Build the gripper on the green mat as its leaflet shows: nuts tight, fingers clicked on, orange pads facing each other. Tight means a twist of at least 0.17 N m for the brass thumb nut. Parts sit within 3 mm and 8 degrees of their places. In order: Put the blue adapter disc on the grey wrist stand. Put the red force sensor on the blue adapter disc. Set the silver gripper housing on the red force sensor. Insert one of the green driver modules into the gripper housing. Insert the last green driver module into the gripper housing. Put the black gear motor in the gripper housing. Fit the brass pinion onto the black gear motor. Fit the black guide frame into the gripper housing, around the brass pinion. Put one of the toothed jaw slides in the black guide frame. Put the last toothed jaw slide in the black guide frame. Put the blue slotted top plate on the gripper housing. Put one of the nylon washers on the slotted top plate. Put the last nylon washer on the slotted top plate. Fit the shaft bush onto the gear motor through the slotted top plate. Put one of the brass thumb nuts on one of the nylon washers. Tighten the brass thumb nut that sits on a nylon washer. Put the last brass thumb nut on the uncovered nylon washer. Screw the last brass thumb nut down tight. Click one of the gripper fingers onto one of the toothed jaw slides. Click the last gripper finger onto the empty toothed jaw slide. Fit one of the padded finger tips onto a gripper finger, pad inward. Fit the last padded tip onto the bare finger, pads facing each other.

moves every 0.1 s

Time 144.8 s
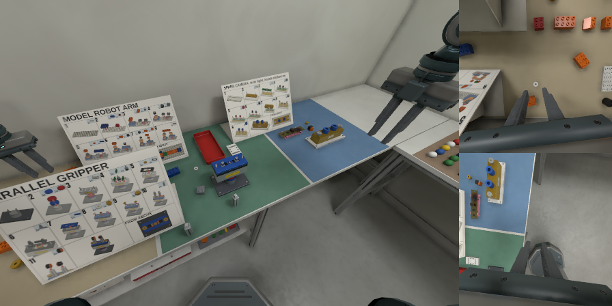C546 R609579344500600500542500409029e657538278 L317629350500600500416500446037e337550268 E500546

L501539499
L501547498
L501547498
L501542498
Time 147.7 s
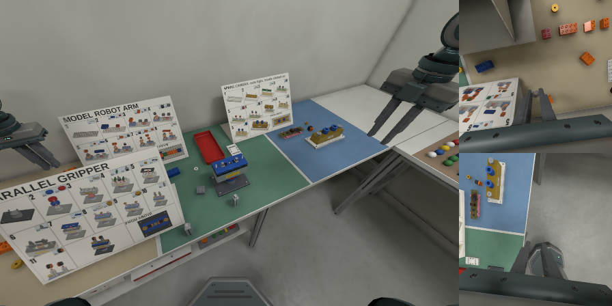C546 R609580344500600500542500409029e657538278 L337618350499600501407500463018e336548264 E500546

L584463499499524499500e504488511
L585465499499525499500e506486517
L585465499499525499500e508484522
L585465499499525499500e511482529
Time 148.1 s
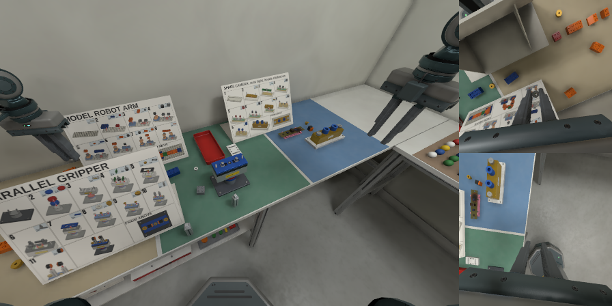C546 R609579344500600500542500409029e657538278 L363606350499600501401499489018e337543268 E500546

L585465499499524499500e514480534
L586465499499524499500e517478538
L585465499499524499500e521474541
L585466499499525499500e525472544
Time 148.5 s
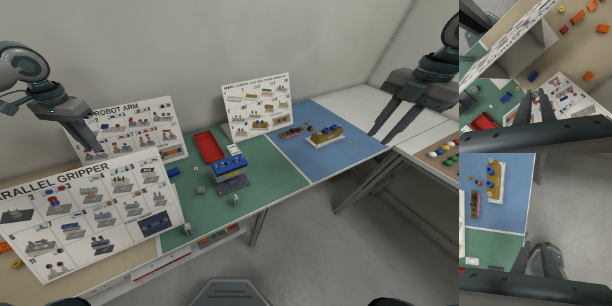C546 R609579344500600500542500409029e657538278 L390596350499600500401499516018e341537278 E500546

L586466499499525499500e529469546
L586466499500525499500
L586468499500525499500
L587473499500525499500
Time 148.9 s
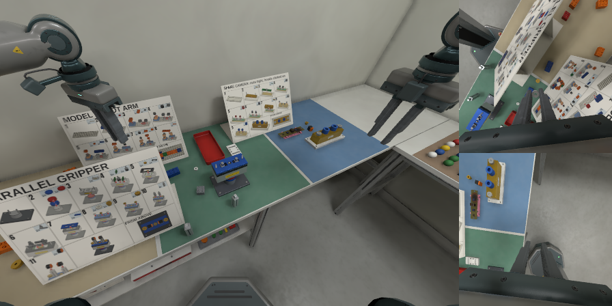C546 R609580344500600500542500409029e657538278 L416585350499600501409499542018e351527292 E500546

L588480499499525499500e549474553
L589491499499526499500e554478553
L589502499500526499500
L586517499500525499500
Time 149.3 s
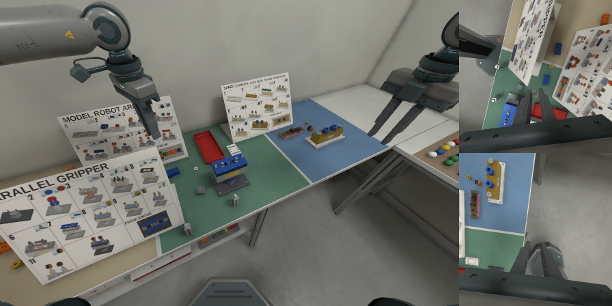C546 R609579344500600500542500409029e657538278 L445582351499600500425499566018e367519309 E500546

L582530498500524499500
L577542498500522499500e560514549
L574548499500521499500e558519545
L569550499500520499500e559522541
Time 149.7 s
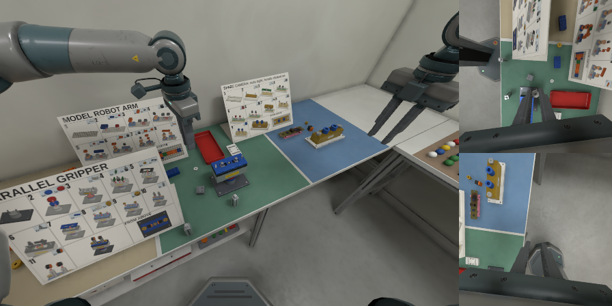C546 R609579344500600500542500409029e656538278 L467593350499600500441500581018e386521325 E500546

L563549499501519499500
L550547499501515499500
L535544500501511499500
L520536500
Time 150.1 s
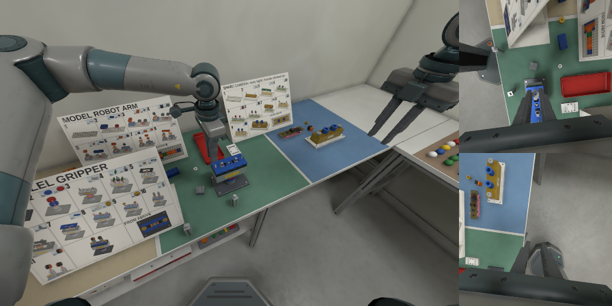C546 R609580344500600500542500409029e656538278 L485610350499600500457500590018e402529334 E500546

L509528499
L502517499
hold
hold
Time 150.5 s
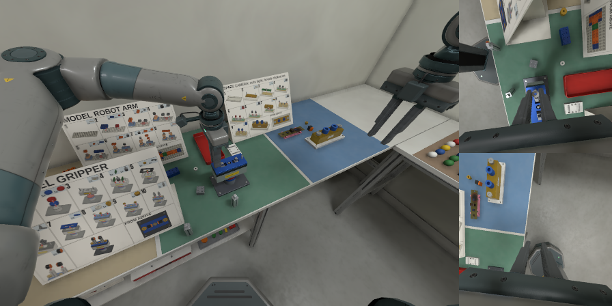C546 R609579344500600500542500409029e656538278 L487616350500600500458500591018e404534336 E500546

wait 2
L499499499
hold
L498499499
L497499499
hold
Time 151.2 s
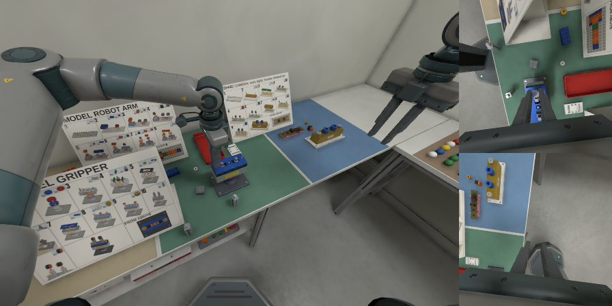C546 R609580344500600500542500409029e656538278 L487616350500600500458500591018e404534336 E500546

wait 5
L499500499
hold
hold
hold
hold
L500499499
hold
hold
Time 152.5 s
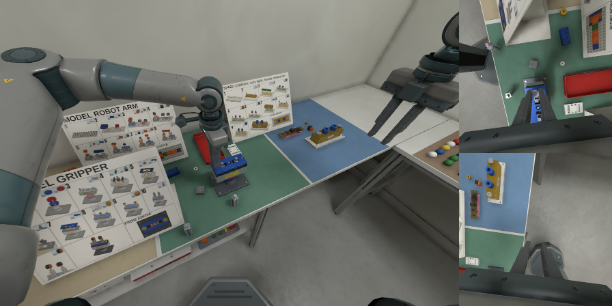C546 R609580344500600500542500409029e656538278 L486616350500600500458500591018e404534336 E500546

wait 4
L498500499
L498501498500500499500
L498502498
hold
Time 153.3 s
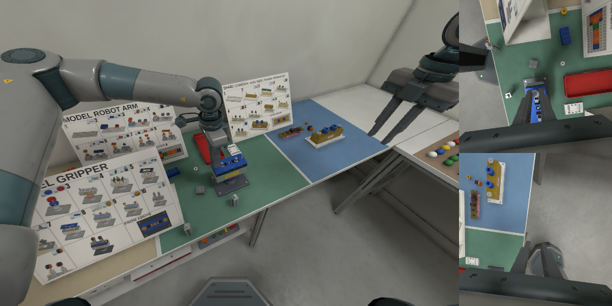C546 R609580344500600500542500409029e656538278 L486616350500600500458500591018e403534336 E500546

L499502499
L499503499
L499504499
L499504499
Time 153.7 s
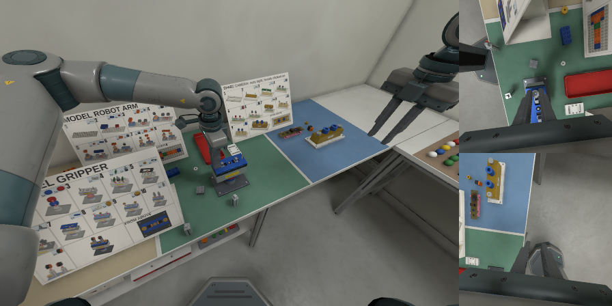C546 R609580344500600500542500409029e656538278 L486617350500600500458500591018e403535336 E500546

hold
hold
hold
hold
L499506499
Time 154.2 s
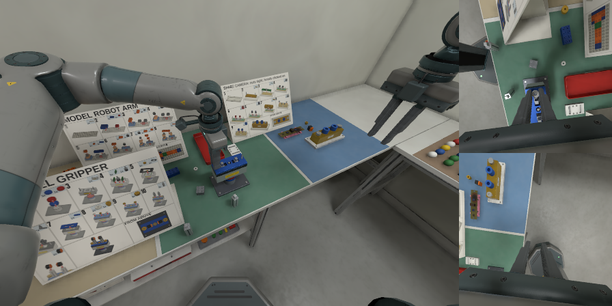C546 R609580344500600500542500409029e656538278 L486618350500600500458500591018e403535336 E500546

L499513499
L499513499
L499508499
hold
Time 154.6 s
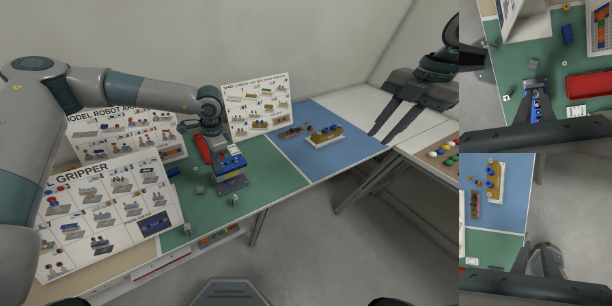C546 R609580344500600500542500409029e656538278 L486621350500600500458500591018e403538337 E500546

hold
L499501499500500500519
hold
L499501499
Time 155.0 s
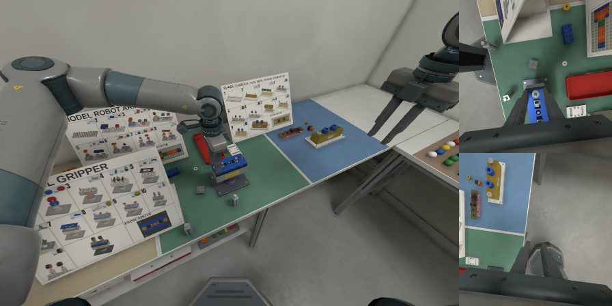C546 R609580344500600500542500409029e656538278 L486622350500600500458500591038e404538337 E500546

hold
L499498499
L498486499
L495471499e495481495
L483452498
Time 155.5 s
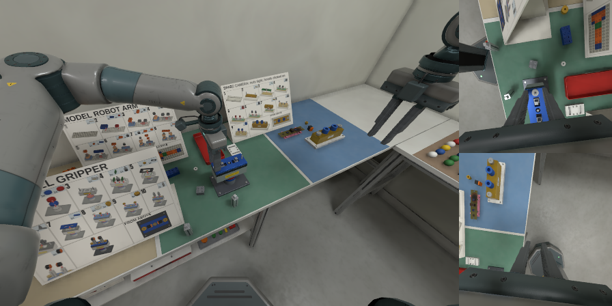C546 R609580344500600500542500409029e656538278 L486619350500600500458500591037e403536336 E500546

L469439496
L452437495
L440440494
L432445494
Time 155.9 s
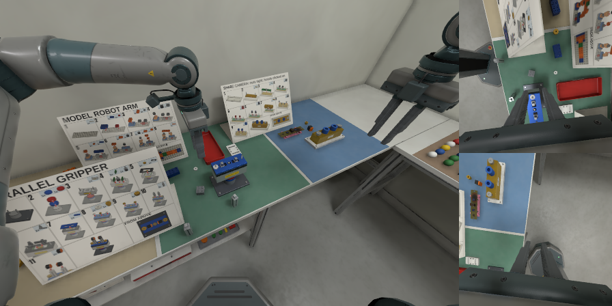C546 R609579344500600500542500409029e656538278 L474600350501600501458500591037e391526329 E500546

L428449494e444482458
L425454494e444487455
L421461493e445493452
L417473493e445505451
